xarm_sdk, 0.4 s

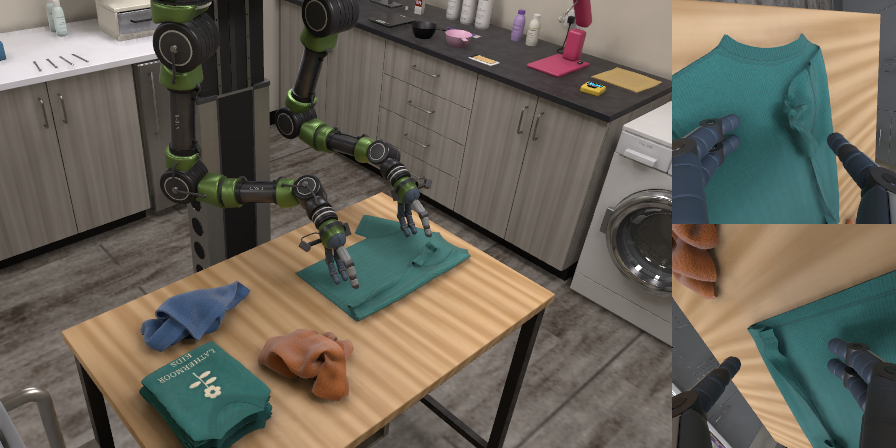R 511 -80 879, 54 -1 -84, -79 34 -51, 90, tips 0 -54 146, 12 53 147, -12 53 147. L 480 220 879, 55 -1 -84, 79 -32 52, 90, tips 0 54 146, 12 -53 147, -12 -53 147. Base. Camera 1355 -949 1851, -60 58 -56, 67 74 5
right.set_servo_cartesian([510.9, -80.0, 878.9, -148.7, 10.1, -107.4])
right.set_gripper_position(609)
right.move_thumb(0.0, -54.4, 145.9)
right.move_index(11.5, 53.0, 146.6)
right.move_middle(-11.5, 53.0, 146.8)
left.set_servo_cartesian([480.0, 220.1, 878.9, 148.1, -9.3, 74.0])
left.set_gripper_position(608)
left.move_thumb(0.0, 54.3, 145.8)
left.move_index(11.5, -52.8, 147.0)
left.move_middle(-11.5, -53.1, 146.5)
base.move(0.0, 0.0, 0.0)

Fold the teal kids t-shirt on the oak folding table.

right.set_servo_cartesian([518.7, -72.2, 882.0, -157.3, 8.0, -109.8])
right.set_gripper_position(614)
right.move_thumb(0.0, -54.8, 145.8)
right.move_index(11.5, 53.4, 146.6)
right.move_middle(-11.5, 53.4, 146.7)
left.set_servo_cartesian([495.5, 225.3, 881.8, 156.6, -6.9, 73.1])
left.set_gripper_position(612)
left.move_thumb(0.0, 54.6, 145.8)
left.move_index(11.5, -53.3, 146.9)
left.move_middle(-11.5, -53.4, 146.7)
base.move(0.0, 0.1, 0.0)
